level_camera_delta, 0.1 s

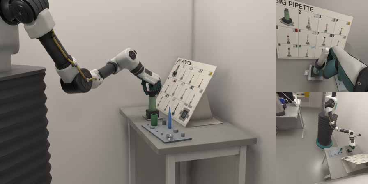R 65 339 1680, 6 93 37, 99 -2 -10, 20, tips 14 22 124, 16 69 125, 6 44 66, -10 40 59, -21 40 53. Base. Camera 468, 0 20 98, 100 1 0

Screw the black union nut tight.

R500500501499553499485t502511498i501489497m500500498r500501498l500500499 B500500500
